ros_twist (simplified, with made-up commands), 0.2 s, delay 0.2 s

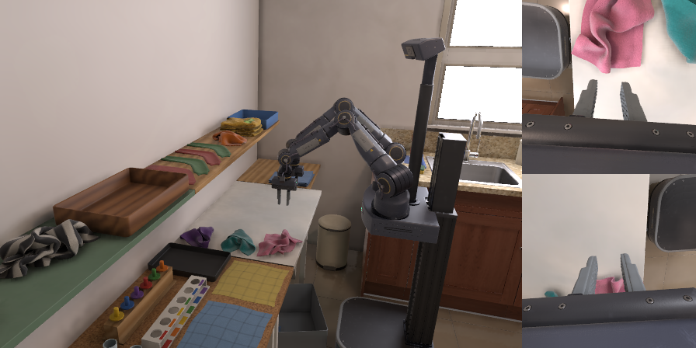R 544 -89 942, 0 0 -100, -100 -1 0, 30. L 541 110 942, 0 0 -100, 100 1 0, 30. Base. Camera 180 1757 1670, 26 -91 -33, -96 -28 1

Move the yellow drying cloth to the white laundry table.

right_twist: {linear: {x: 0.002, y: 0.004, z: -0.001}, angular: {x: 0.00, y: 0.00, z: 0.00}}
right_gripper: {position: 0.030}
left_twist: {linear: {x: 0.002, y: 0.004, z: -0.001}, angular: {x: 0.00, y: 0.00, z: 0.00}}
left_gripper: {position: 0.030}
cmd_vel: {linear: {x: 0.002, y: 0.014}, angular: {z: 0.00}}
